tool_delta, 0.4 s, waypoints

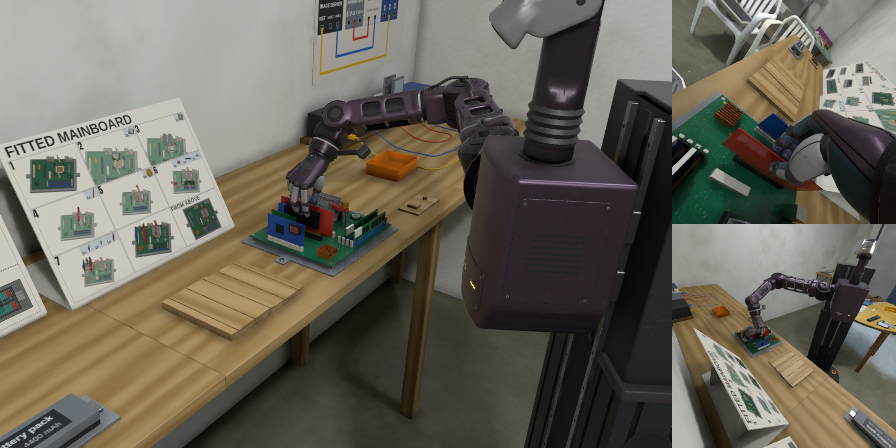R -32 572 1244, -5 100 4, -62 0 -78, 7, tips 13 27 105, 21 45 105, 5 47 105, -8 36 47, -18 35 44. Base. Camera 651, 2 43 90, 100 -5 0

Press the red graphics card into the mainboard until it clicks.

R501501506500500500493t502510497i498494498m500497498r500499500l500500500 B500500500
